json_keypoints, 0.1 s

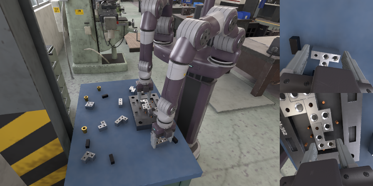R 296 -100 60, 0 0 -100, 86 -51 0, 48. L 437 167 28, 0 0 -100, 95 -32 0, 78. Base. Camera 849 442 649, -56 -59 -58, -73 68 2
{"right": {"points": [295.9, -100.6, 179.9, 266.8, -83.1, 59.9, 325.4, -117.8, 59.9]}, "left": {"points": [437.1, 167.3, 148.0, 483.9, 151.6, 28.1, 390.9, 182.7, 27.8]}, "base": [0.0, 0.0, 0.000]}

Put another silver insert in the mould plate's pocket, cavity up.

{"right": {"points": [298.1, -120.3, 200.3, 267.6, -101.0, 80.2, 328.9, -139.3, 80.3]}, "left": {"points": [436.7, 167.6, 148.9, 467.3, 157.3, 29.0, 406.6, 177.5, 28.8]}}
